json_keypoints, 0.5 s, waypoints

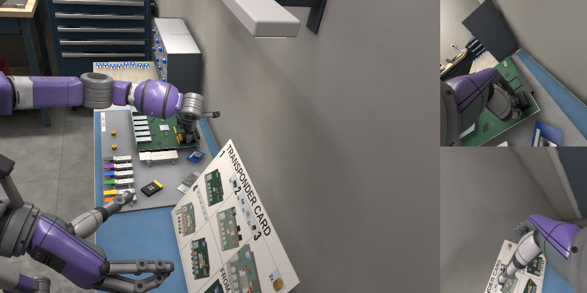R 421 -356 412, 86 43 -27, 35 -89 -30, 96, tips 15 -12 123, 21 106 124, 4 106 125, -13 107 122. L 641 335 45, 0 1 -100, 0 -100 -1, 19, tips 14 -23 124, 15 -69 125, 6 -45 63, -10 -43 56. Base. Camera 397 -669 815, 28 74 -61, 96 -26 11
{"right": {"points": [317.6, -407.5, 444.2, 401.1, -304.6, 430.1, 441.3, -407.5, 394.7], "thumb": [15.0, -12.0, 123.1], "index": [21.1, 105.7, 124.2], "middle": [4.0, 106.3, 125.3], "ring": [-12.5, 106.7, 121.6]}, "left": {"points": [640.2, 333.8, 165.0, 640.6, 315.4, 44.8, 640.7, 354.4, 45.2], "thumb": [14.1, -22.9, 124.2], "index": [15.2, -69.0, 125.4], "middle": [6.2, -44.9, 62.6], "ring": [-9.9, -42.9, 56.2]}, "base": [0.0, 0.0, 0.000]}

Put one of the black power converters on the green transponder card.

{"right": {"points": [317.7, -407.3, 444.5, 401.2, -304.4, 430.3, 441.5, -407.3, 395.0]}, "left": {"points": [640.1, 334.0, 169.5, 640.5, 323.1, 49.4, 640.6, 347.1, 49.7], "thumb": [15.2, -40.0, 120.2], "index": [17.6, -51.2, 120.4], "middle": [6.2, -44.9, 62.5]}, "base": [0.0, -0.1, 0.000]}
